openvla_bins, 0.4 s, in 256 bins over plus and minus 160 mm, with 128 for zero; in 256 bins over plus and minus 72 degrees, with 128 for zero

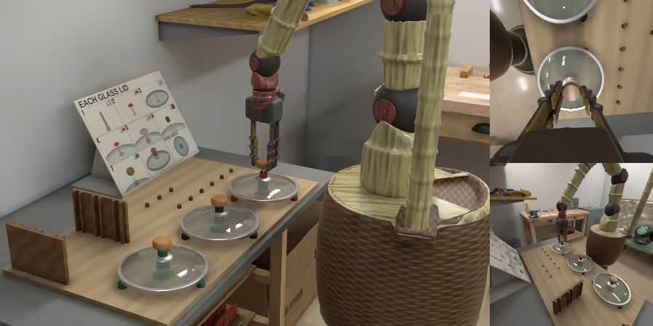R 51 -8 1815, -1 93 37, -86 -19 47, 40. Base. Camera 772, 1 -93 -37

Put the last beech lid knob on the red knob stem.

128 133 130 128 128 128 63 128 128 128
